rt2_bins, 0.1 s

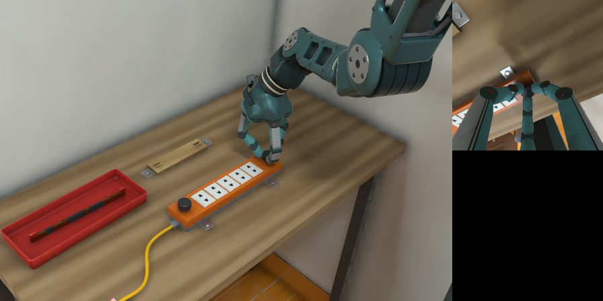R 407 -113 46, -10 -5 -99, -82 -56 11, 17, tips 0 -16 151, 14 8 152, -15 9 151. Base. Camera -174 577 733, 57 -56 -61, -67 -74 5

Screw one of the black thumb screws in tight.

0 128 128 128 127 128 105 252 128 128 128 128 128 128 128 128 128 128 128 128
